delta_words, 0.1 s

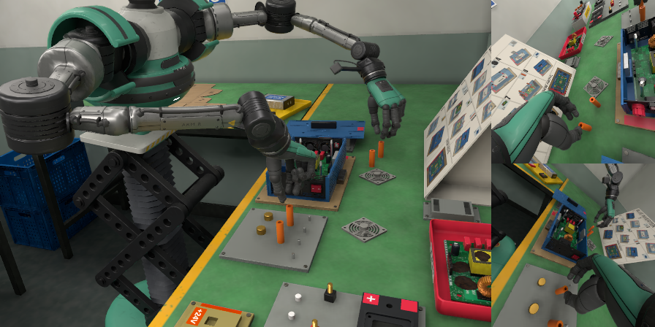R 49 408 758, 0 100 -1, 59 0 81, 22, tips 15 30 123, 24 66 125, 6 67 125, -10 40 66, -21 39 59. L 328 418 1075, 1 100 1, -33 -1 94, 19, tips 16 -31 123, 23 -65 125, 6 -66 124, -10 -40 65, -21 -39 59. Base. Camera 492, -3 41 91, 100 8 0

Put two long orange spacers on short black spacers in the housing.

R right 0 open 1t500497501i500501501m500501501r500500500l501500500 L up 1 open 4t499505501i501498500m500499501r500500500l500500501 B500500500
